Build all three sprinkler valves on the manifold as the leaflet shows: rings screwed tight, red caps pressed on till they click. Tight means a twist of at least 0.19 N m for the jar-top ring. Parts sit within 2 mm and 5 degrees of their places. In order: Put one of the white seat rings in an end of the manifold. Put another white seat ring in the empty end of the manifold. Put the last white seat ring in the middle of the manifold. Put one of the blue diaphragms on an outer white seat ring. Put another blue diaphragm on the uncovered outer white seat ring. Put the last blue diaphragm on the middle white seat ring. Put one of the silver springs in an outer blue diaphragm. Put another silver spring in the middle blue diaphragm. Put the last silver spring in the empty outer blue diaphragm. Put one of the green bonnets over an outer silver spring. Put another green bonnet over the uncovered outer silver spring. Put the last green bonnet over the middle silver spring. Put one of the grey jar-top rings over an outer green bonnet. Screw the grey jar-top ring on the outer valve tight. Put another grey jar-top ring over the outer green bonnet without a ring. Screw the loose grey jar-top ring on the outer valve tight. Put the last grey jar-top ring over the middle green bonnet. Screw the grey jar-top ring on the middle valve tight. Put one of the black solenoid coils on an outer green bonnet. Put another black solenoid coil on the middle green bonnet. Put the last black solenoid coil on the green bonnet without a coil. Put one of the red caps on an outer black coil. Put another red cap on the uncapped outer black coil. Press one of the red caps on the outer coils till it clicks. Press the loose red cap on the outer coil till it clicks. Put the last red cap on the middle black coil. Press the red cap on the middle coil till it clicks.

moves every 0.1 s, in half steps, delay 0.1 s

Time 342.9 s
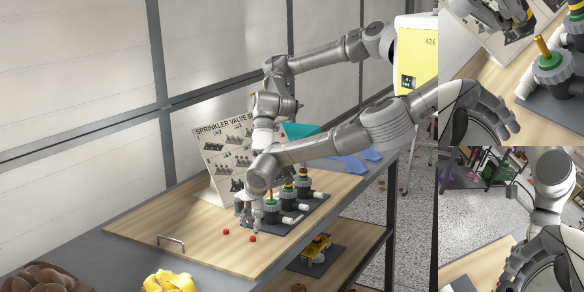C517 R528639606500600500479500402020t515530634i526566636m507565636r489547560e552575716 L513668582500600500544500410033t515474634i525425635m507424636r489457571e594580524

Rt499516496i499492497
Rt499516496
Rt499516495
R506502501t499516496
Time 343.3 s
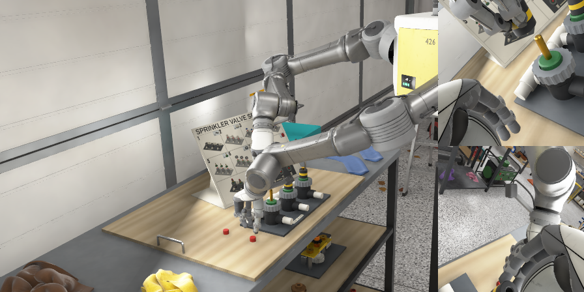C517 R528639606500600500479500402020t515530634i526566635m507565636r489547560e552575716 L513668582500600500544500410033t515474634i525425635m507424636r489457571e594580524

R511508504502500500500t499516496
R511514506t499516496
R509516504t499516496
R507516503t499516496
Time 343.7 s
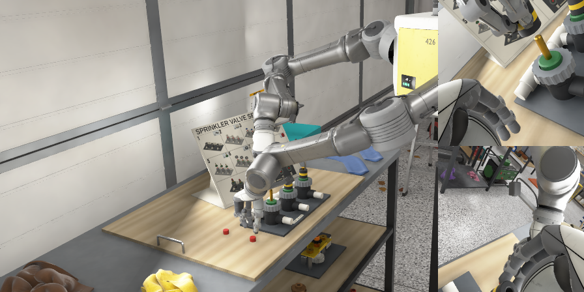C517 R529641606500600500479500402020t515530634i526566635m507565636r489547560e553576716 L513668582500600500544500410033t515474634i525425635m507424636r489457571e594580524

R504514501t499516496
R502514500t499516496
R502520500t499514496i499494498m500494497
R504526499t498511497i499495499m500495498
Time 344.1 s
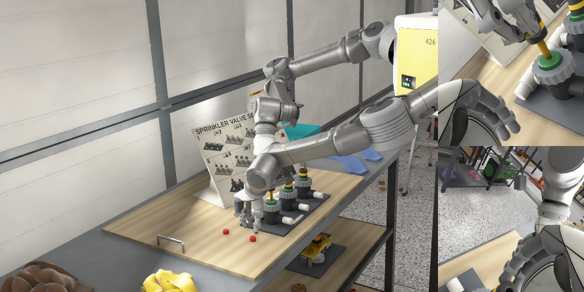C517 R530645607500600500478500402020t515530634i526566635m507565636r489547560e553579716 L513668582500600500544500410033t515474634i525425635m507424636r489457571e594580524

R504532499t498511497
R504530499t498511497
R503522497t498511497
R502514500t498511497
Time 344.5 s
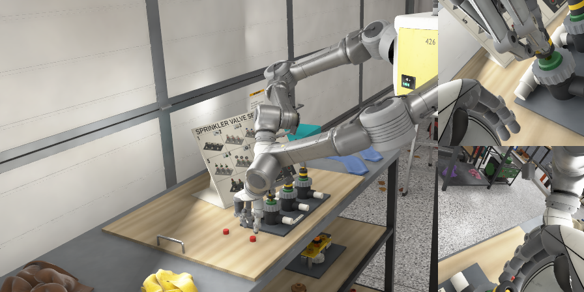C517 R530651607500600500479500402020t515530634i526566636m507566636r489547560e554583715 L513668582500600500544500410033t515474634i525425635m507424636r489457571e594580524

Rt498511497
Rt498511497
Rt498511497
Rt498511497
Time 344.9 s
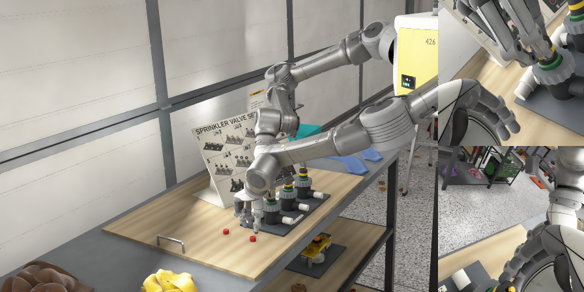C517 R530653607500600500479500402020t515530634i526566636m507566636r489547560e555584715 L513668582500600500544500410033t515474634i525425635m507424636r489457571e594580524

Rt499506499i499497499m500497499 L504504499t501496500i500503500m500504500
Rt500500501i500499500m500499500 L503514497t501494500i500504500m500506500
Rt500499500i500501500m500501500 L503526497i500504500m500506500
L503532497t501496500i500504500m500506500
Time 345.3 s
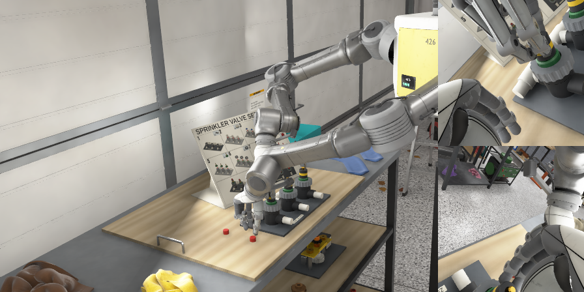C517 R530653607500600500479500402022t515528634i526566636m507566636r489547560e555584715 L513669582500600500544500410027t515471634i525427635m507428636r489457571e594581525

Rt500500499i500502500m500502500 L504530499t501497500i500504500m500506500
R503494497t500499500 L504520499t501497500i500504500m500506499
R503484497t499495500i500505500m500505500 L504510499t501496500i500504500m500506499
R504468499i500508500m500509500r500498505 Li500504500m500505500
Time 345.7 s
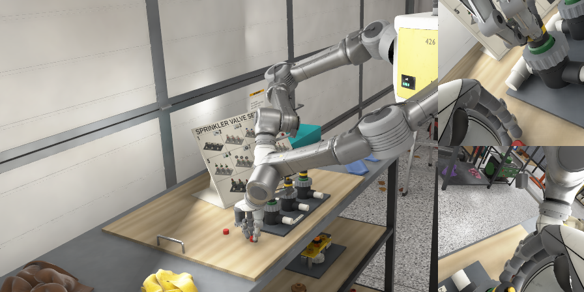C517 R530653607500600500479500402025t515527634i526569636m507568636r489547560e555584715 L513676582500600500544500410015t516466634i525433635m507436635r489457571e594586529

R504458499500498500500m500507500 Lt500501500i500504500m500499500
R504454501500496500500t500500499r500499506 L504498499i500505500m500499500
R505454505500494500500t500502500i499501500m500501499r500499506 Lt500495499i500501500m500503499r500500499
R508454510500490500500t500503500r500499505 Lt501489498i499502499m500505499r500500497
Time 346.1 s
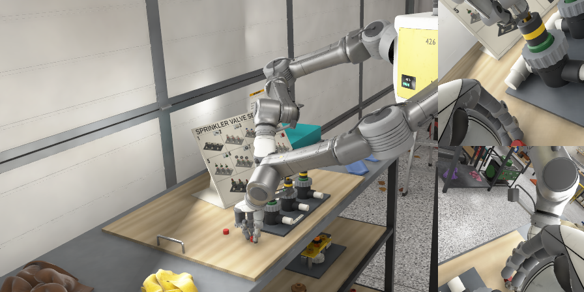C517 R530644607500600500480500402036t514523634i526576636m507576636r489545566e554579716 L513676582500600500544500410014t516467634i526436636m507437635r489457571e594586529

R512454520500486500500 Lt501492498i499500499m500503499
R518458529500484500500r500499502 Lt501493498i499502499m499503499r500500497
R522466538500484500500 Lt501493498i500503499r500500497
R526474546502482498500 Lt501492498i500504499m500504498r500500497
